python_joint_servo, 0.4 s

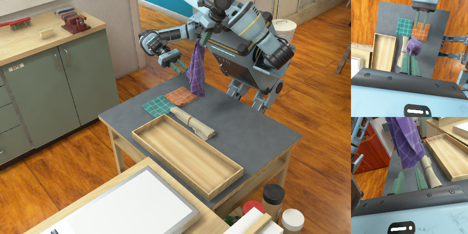R joints 111 42 -64 115 117 -43 -28, 469 4 1032, 0 95 -32, 100 0 -1, 30. L joints 157 35 -68 83 -61 107 -29, 471 157 1234, 18 -37 -91, -98 1 -20, 3. Torso joints 308. Base. Camera 1408 1125 1890, -48 -62 -62, -76 65 -6
right.servo_j([1.943, 0.737, -1.125, 1.999, 2.038, -0.750, -0.481])
right.gripper.move(0.030)
left.servo_j([2.741, 0.617, -1.188, 1.445, -1.061, 1.863, -0.498])
left.gripper.move(0.003)
torso.move(0.308)
base.move(0.000, 0.000, 0.000)

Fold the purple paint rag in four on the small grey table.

right.servo_j([1.983, 0.665, -1.119, 1.906, 2.055, -0.773, -0.486])
left.gripper.move(0.005)
